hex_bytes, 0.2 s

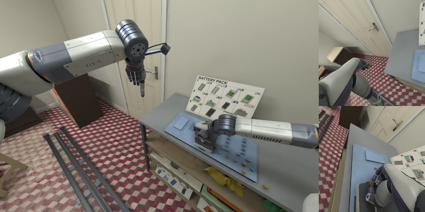R 230 518 404, 1 100 -1, -36 1 93, 8, tips 17 31 106, 18 63 107, 6 44 74, -10 41 65, -21 39 59. L -83 218 446, 0 100 0, 23 0 -97, 96, tips 15 12 123, 21 -106 124, 4 -106 125, -13 -107 122, -28 -104 102. Base. Camera 560, 0 58 81, 100 0 0

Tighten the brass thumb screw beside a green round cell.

80D80F8007F780D4DCEC2800800800800800800800800800800800800800800800800800800800800800000800800800800800800800800800800800800800800800800800800
